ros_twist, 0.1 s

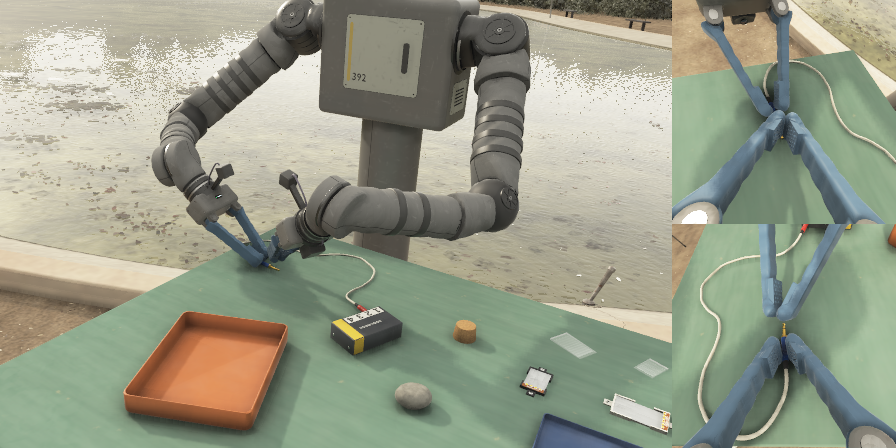R 470 -68 18, -1 79 -61, 100 1 0, 6. L 474 -24 40, -37 -67 -64, -88 48 0, 0. Camera 1339 522 533, -83 -41 -39, -46 88 6

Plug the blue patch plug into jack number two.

right_twist: {linear: {x: -0.004, y: -0.016, z: 0.050}, angular: {x: 0.00, y: 0.00, z: 0.00}}
right_gripper: {position: 0.005}
left_twist: {linear: {x: 0.069, y: 0.117, z: 0.094}, angular: {x: 0.47, y: 0.14, z: 0.70}}
left_gripper: {position: 0.040}
